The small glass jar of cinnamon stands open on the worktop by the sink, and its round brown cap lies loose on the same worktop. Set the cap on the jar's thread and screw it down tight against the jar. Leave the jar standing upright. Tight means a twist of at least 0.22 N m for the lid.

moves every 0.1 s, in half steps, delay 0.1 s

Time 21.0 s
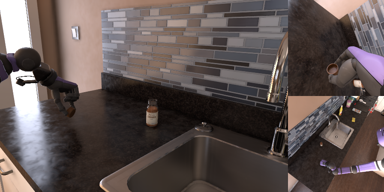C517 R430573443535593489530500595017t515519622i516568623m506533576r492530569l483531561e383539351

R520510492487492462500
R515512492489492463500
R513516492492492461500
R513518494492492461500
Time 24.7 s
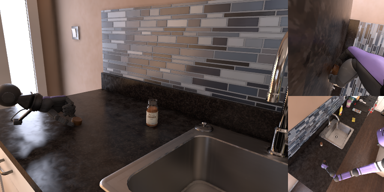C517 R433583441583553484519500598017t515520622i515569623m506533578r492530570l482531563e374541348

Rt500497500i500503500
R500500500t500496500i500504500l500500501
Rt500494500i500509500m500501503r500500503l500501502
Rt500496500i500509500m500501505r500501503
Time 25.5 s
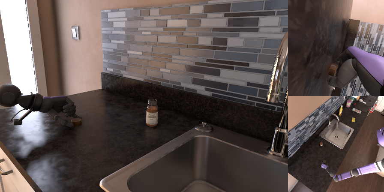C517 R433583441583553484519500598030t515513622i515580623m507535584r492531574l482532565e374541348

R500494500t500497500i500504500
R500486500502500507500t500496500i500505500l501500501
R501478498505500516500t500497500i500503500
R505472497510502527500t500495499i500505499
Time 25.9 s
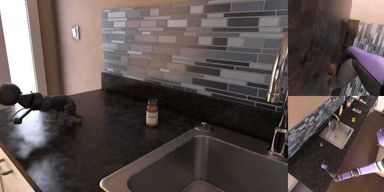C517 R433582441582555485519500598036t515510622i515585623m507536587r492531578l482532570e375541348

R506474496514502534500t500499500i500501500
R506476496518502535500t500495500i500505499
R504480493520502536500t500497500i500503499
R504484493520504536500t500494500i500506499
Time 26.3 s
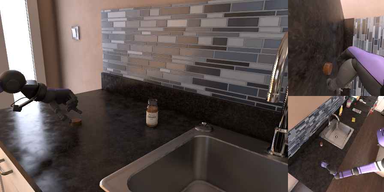C517 R434577441569572490520495598041t515506622i515589622m507536587r492531578l482532570e378543344

R506486494520504536500t500497500i500502500
R506488494520502534500t500494500i500505499
R505490491522502535500t500497500
R505492491522504535500t500494500i500505499
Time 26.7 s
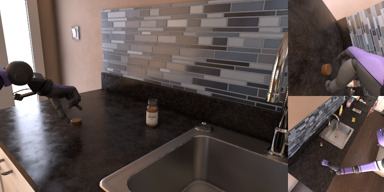C517 R434575440548588500525487596049t515501622i515594621m507536587r492531578l482532570e382546339

R506492494522504535500t500498500i500502500
R506494494522504535500t500494500i500505499
R507496492520504534500t500497500i500503499
R504498493517502531500t500494500i501505499
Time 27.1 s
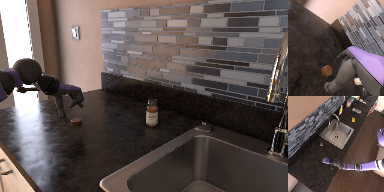C517 R434573439526596513532479593057t515496622i515598620m507536587r492531578l482532570e386549331

R504498495515502524500
R501498496509500516500
R498500499i500501500
hold
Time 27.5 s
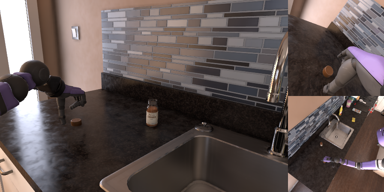C517 R434573437510597522537476590065t515490622i516603619m507536587r492531578l482532570e390550326

hold
hold
Rm499501503
Ri503501500m498510516
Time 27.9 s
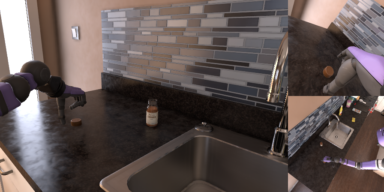C517 R434573438509597522537476590065t515490622i516603619m507536587r492531578l482532570e390550326

Ri506501500m498531531
Ri506500500m501553532
Ri503499501m503557521
Ri502499500m500537507
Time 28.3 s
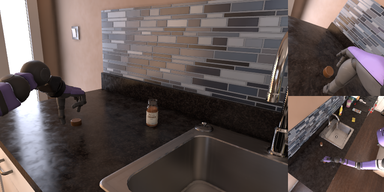C517 R434573438509597522537476590085t515490622i522604619m506575621r492531578l482532570e390550326

Rm500520499
Ri501500500
Rt500503500i500498501m500500499
R501504503495500503500t500511500i500491503m500489500
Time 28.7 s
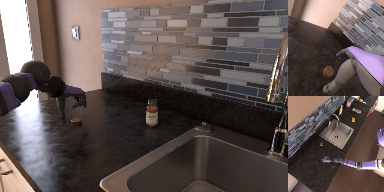C517 R434573438509597522537476590093t515490622i524604619m506604623r492531578l482532570e390550326

R503508505488500504500t500512500i500490503m500488500
R506514513481502506500t500510500i500490503m500488500
R508522515476502509500t500510500i500489502m500488500
R506528513477500511500t500511500i500488501m500488500
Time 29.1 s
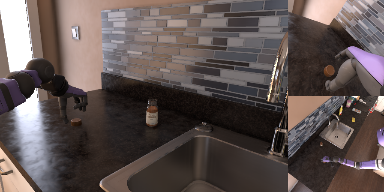C517 R435576439506599513538486591074t515502622i524592622m506590623r492531578l482532570e392548330

R505530510480500510500i500489501m500495500
R504528506485500506500t500507500i500497500m500496500
R501522504i500498500
R500514500t500499500
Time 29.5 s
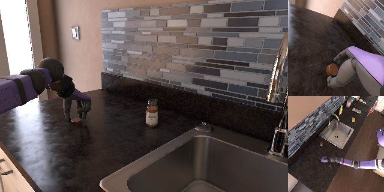C517 R436581441500600500538500592053t515513622i524582623m506581623r492531578l482532570e395545338

Rt500500499
Ri500503500
Rt500504499i500501500m500497499r500500499
Rt500501500i500502500m500498500r499500500
Rt500503500i500499499m500495500
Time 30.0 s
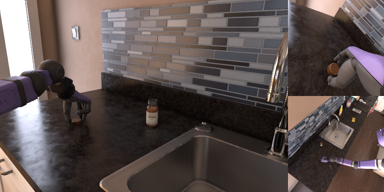C517 R436583440500600500538500592052t515514622i524583623m506579623r492531578l482532570e395545338

Rt500503500
Ri500497500m500495500
Ri500494500m500495500
Rt500502500i500493500m500495500
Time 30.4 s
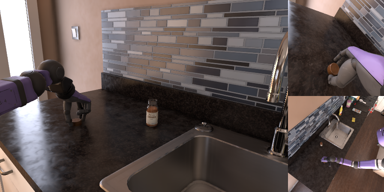C517 R436583440500600500538500592044t515518622i524581623m506574623r491532578l482532570e395545338

Ri500495500m500495500
Rt500502500i500495500m500495500
Rt499503500m500495500
Rt499499500i500496500m500501500
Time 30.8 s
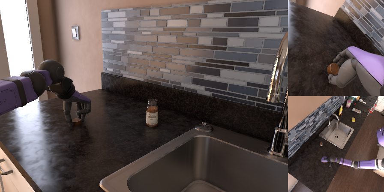C517 R436583440500600500538500592038t516519622i524574623m506569623r491532578l482532570e395545338

Ri500496500m500501500
Ri500496500
Ri500496500
Ri500496500
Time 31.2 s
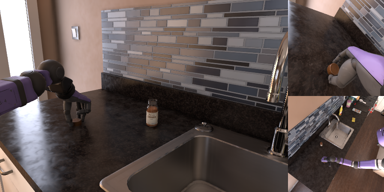C517 R436582440500600500538500592037t515518622i524569623m506569623r491532578l482532570e395545338

Ri500496500
Rt501507500i500499500m500497499
Rt501512498i499497499m500494498r501499496l501500497
Rt501511498i499498499m500495498l502499496
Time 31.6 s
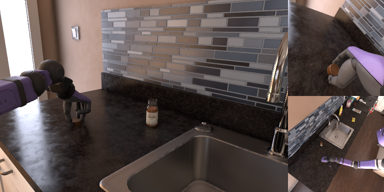C517 R436582440500600500538500592036t515517622i524567623m506569623r491532578l482532570e395545338

Rt501510498i499495499r500499496
Rt501511498i499493499m500494498r500499496l502499496
Rt501512497r500499496l501499496
Rr500499496l501499496
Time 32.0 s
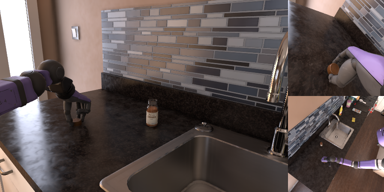C517 R436583440500600500538500592033t515520622i523568623m506568622r492530574l483531565e395545338

Rr500499496l501499496
Rr500499496l501500497
hold
R503486499505500497500r500499496l500501499
R508470496513502494500
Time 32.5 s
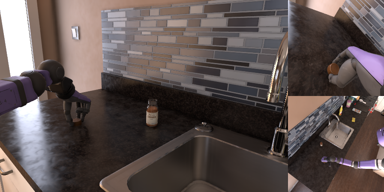C517 R436582440500600500538500592033t515520622i523567623m506567622r492529569l484530559e395545338

R518454496520504490500r500500496l500501499
R527448494526506485500
R540446494531508483500
R547450491533508484500t500514497i499492498m500493498r500500497l500500499
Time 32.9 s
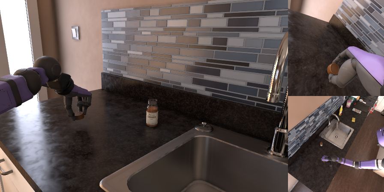C517 R439574440507599513540486590033t515520622i523567623m506567622r492528566l483531558e394547334

R560454491531510483500t500515497i499491498m500492498
R566456492531512483500t500512498i500493499m500494499
R576458494531512483500m500494498
R585460491528512484500t502514497
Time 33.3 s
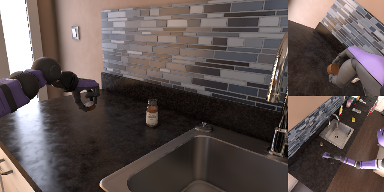C517 R451564439520592533543461582032t514520622i524567623m506567623r492528564l483531556e393549328

R592462491526514485500t502513497
R593464493523514487500t502512497
R595470494516514489500
R599474495511514493500
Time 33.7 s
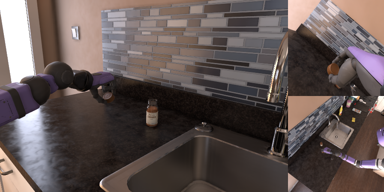C517 R469556438533582547545443569032t515520622i524567623m506567623r492528564l483531556e397549327

R600478498505514497500
R602482496501514503500
R597488499493512508500
R590494501482512515500t501513497i498493498
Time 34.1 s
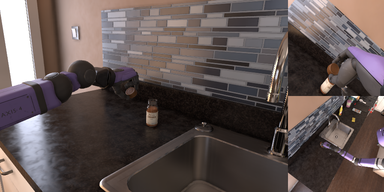C517 R493551437539579547551439561032t515520622i524567623m506567623r492528564l483531556e409542334

R568498504479508518500
R544502506479504518500t501515497m500493498
R520508504482502515500t501514497m500494498
R509504505488502511500t501513497
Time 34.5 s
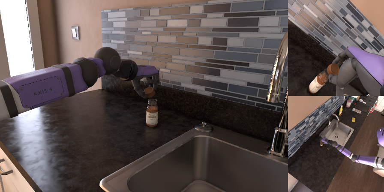C517 R504551437532588535560453565032t515520622i524567623m506567623r492528564l483531556e418535340

Rt501512498i499494499m500495498
hold
hold
hold
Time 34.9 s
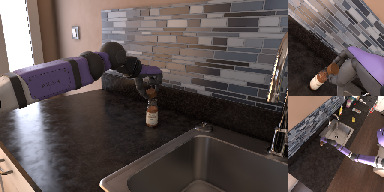C517 R505552438528591530562459567033t515520622i524567623m507567623r492528564l483531556e420532343

hold
hold
R502512507491500508500
R506522513485500514500
R508520515487500513500
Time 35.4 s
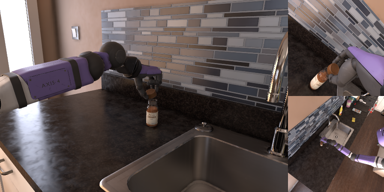C517 R505553438526592528563462568033t515520622i524567623m507567623r492528564l483531556e421531343

R506518508491500508500
R504514506
R508506507
R508504507499500502500
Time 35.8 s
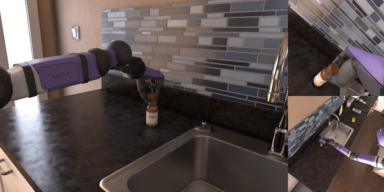C517 R506557440520596521565471570033t515520622i524567623m507567623r492528564l483531556e424527347

R508502507496500505500
R508502509488500511500
R506502508482500517500
R506502508478500520500t502513497i499493498m499494498
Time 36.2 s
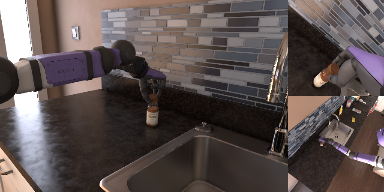C517 R508558441517597518566476571033t515520622i524567623m507567623r492528564l483531556e427522350

R504504506476500521500
R503506503479500518500i499494499
R502508501484500516500t501514497i499493499
R497514495491500509500t501512498m500495499
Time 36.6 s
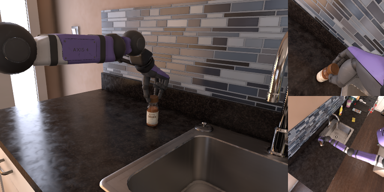C517 R508559442503600503568496573032t515520622i524567623m506567622r492528564l483531556e433508357

R497512495
R495512496
Rt500513497
Rt501515496i499492498m500494498
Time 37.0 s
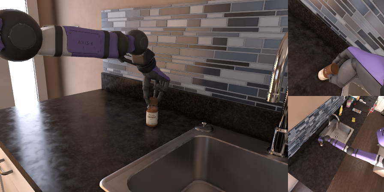C517 R508561441499600499568502573032t515520622i524567623m506567623r492528564l483531556e435504359

Rt501517496m500493498
Rt501518495i499491498
hold
Rt501514497i499493499m500495498
R498504499t500504499i500498499m500498499
Rt500499500i500501500m500501500r500500501
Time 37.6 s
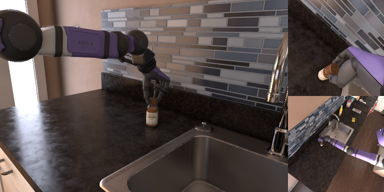C517 R508561441499600499568502573032t515520622i524567623m506567623r492528564l483531556e435504359

Rt500498500i500502500m500502500r500500501
Rt500497500i500503500m500503500r500500499
Rt500496500i500504500m500504500r500500499
Rt500493500i500510500m500511500r500500503l500500502
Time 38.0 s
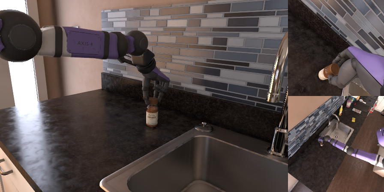C517 R508561441498600499568502573038t515517622i524570623m506569623r492528565l483531556e435504359

Rt500497500l500500509
Rt500501500i500507500r499502509l500500507
Rm501502500l500501509
R500496500t500499500i500504500m501503500r499501505l500501506
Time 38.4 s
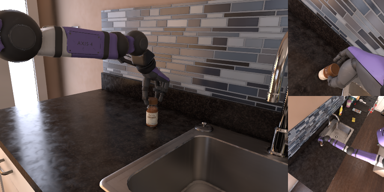C517 R508561441499600499568502573051t515514622i524579623m506580623r492529572l483531563e435504359

R500482500r500501503l500501505
R500468500501498498500t500496500i500504500m500504500r500501503
R500462500506492494500t500494500i500506500m500506500l500501502
R496466499514486490500t500496500i500504500m500504500l500501502
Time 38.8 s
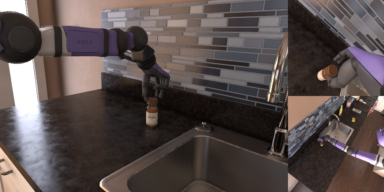C517 R508557442500600499567501574057t515512622i524583623m506583623r491531577l482531568e435505359

R494470500521480488500t500493500i500506500m500507500l500501502
R492470504523476487500t500496500m500504500
R494472506525472487500t500493500i500507499m500508500
R491476508527470490500t500496500i500504499m500504500
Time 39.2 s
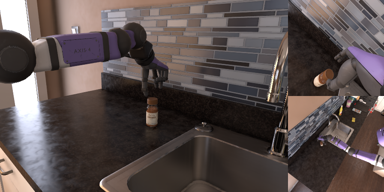C517 R507550443508599514555484582070t515505622i524590623m507590623r491531578l482532570e434513352

R491480508526468492500t500493500i500507498m500507500
R489480509524468491500t500496500i500503499m500504500
R490482511524468491500t500492500i500506498m500507500
R490486511523470493500t500499500i500501500m500501500
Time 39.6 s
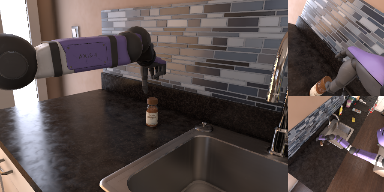C517 R505546445510594532535466588083t515499622i524596621m507597623r491531578l482532570e438515346

R494488511521474494500t500492500i500507498m500507500
R496492507516480497500
R497494503
hold
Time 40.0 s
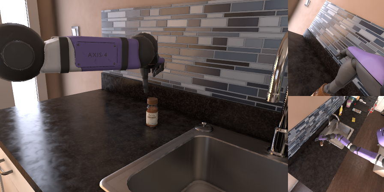C517 R503543447507589546518454587093t514491622i524603619m507604623r491531578l482532570e443511344

R498500499500500500500
hold
Rt501501500
Rt518509502i500506498m500504499r500500501
Rt547538497i501515493m499515496r499506514l499501502
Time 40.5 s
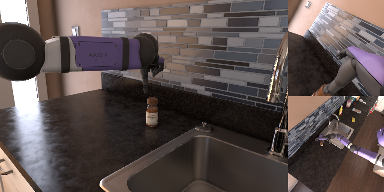C517 R503543447507589546518454587093t515490622i524604619m507605623r491531578l482532570e443510344

Rt558567481i502528482m499528489r493546539l492519526
Rt539586461i502527480m498535480r492585530l482555531
Rt499580455i502522480m498529480r493595502l477576513
Rt480552469m499517486l485568487
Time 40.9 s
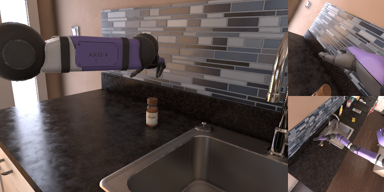C517 R503543447507589546518454587055t580565597i526633601m505637608r484591619l470565602e443510344

Rm500508492l492537481
Rt491508495r500510492l501511491
Rt495503499r500507493l501505495
R500508500r500506494e500506500
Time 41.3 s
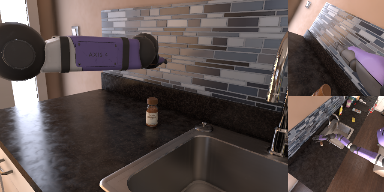C517 R503543447507589546518454587028t558603575i527641592m505650597r483638597l460617585e443510344

R500522500e500520500
R500538500t499501499e500534500
R500550500l500501499e500542500
R500552500r500501499e500544500
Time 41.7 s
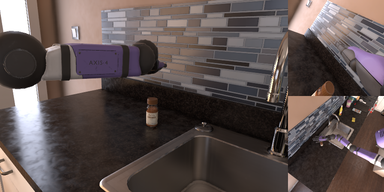C517 R503549447507589546518454587027t556604574i527641592m505650597r483642593l460620581e443514344

R500548500e500544500
R500544500e500544500
R500540500e500544500
R500540500l500499500e500542500
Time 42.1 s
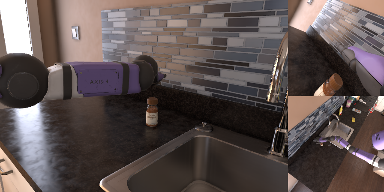C517 R503559447507589546518454587027t556604574i527641592m505650597r482642592l460621581e443523344

R500542500e500542500
R500544500e500542500
R500542500e500542500
R500540500l500499501e500542500
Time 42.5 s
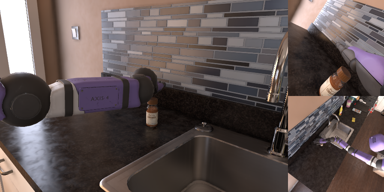C517 R503567447507589546518454587027t556604574i527641592m505650597r482642592l460620581e443531344

R500532500l500499502e502542501
R500518500e502532501
hold
Rl500501499
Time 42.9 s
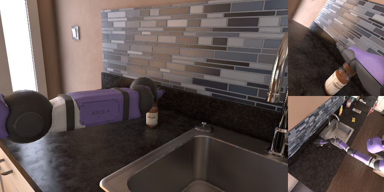C517 R503573447506589546518454587027t556604574i527641592m505650597r482642592l460619583e443540344

hold
hold
R500504500500498500500
R500516500500490500500
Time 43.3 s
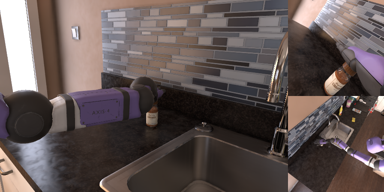C517 R503573447507589546518454587027t556604574i527641592m505650597r482642592l460620582e443540344

R499528497502482501500
R497530497502486501500
R495526496
R489530494501500504500
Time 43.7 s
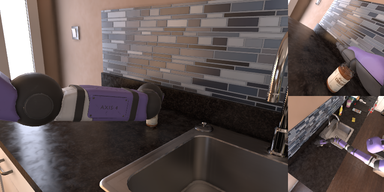C517 R503577447503588547510453587027t556604574i527641592m505650597r482642592l460620581e448532345

R488540492500502506500
R487542494497510508500
R489544494498520506500
R491544495498526506500
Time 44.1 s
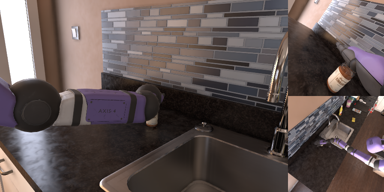C517 R503577447504588547514453587027t556604574i527641592m505650597r482642592l460620581e447535344

R492544497499530508500
R494544498499538508500
R498546499500548506500
R501546498500552506500
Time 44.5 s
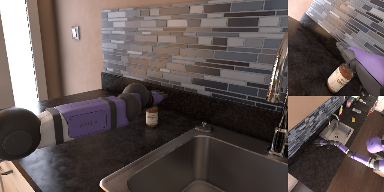C517 R505577448515588545534453581027t556604574i527641592m505650597r482642592l460620581e436548343

R501546496500552506500
R501546496499552504500
R504546495499552504500
R504546493499554504500
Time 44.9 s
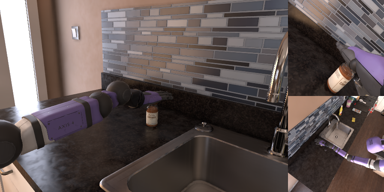C517 R508577448530588537561452564027t556604574i527641592m505650597r482642592l460620581e424557347

R505546491499554504500
R504546489499554504500
R502546488499550502500
R500544487499544502500
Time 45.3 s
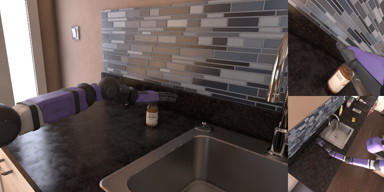C517 R511577448541588524579453538027t556604574i527641592m505650597r482642592l460620581e417552358

R501544485499540502500
R499544485499534502500
R494542485499520502500
hold
